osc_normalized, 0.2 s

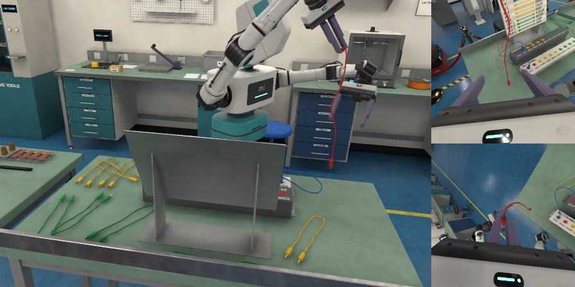R 519 -107 573, 39 45 -80, -49 -64 -60, 13. L 548 -6 295, 8 -77 -64, -99 -11 1, 108. Base. Camera 983 -1309 725, -59 71 -39, 76 65 3

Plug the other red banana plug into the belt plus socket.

[0.000, 0.000, 0.000, 0.000, 0.000, 0.000, 0.99, 0.000, 0.000, 0.000, 0.000, 0.000, 0.000, -0.70, 0.000, 0.000, 0.000]
